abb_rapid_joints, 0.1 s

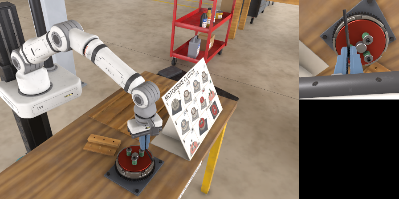R joints -6 55 57 0 69 28, 759 77 140, -1 0 -100, -36 -93 0, 4. Torso joints 491. Base. Camera 1215 -395 803, -56 60 -57, 72 69 3
MoveAbsJ [-6.3,54.5,56.9,0.1,69.2,27.6], vmax, fine, tool0;
g_MoveTo 3.8;
Set_torso [491.4];
Set_base [0.0,0.0,0.0];

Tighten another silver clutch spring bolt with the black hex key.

MoveAbsJ [-5.8,54.1,58.0,0.3,68.5,46.0], vmax, fine, tool0;
g_MoveTo 0.0;
Set_base [-0.1,0.0,0.0];
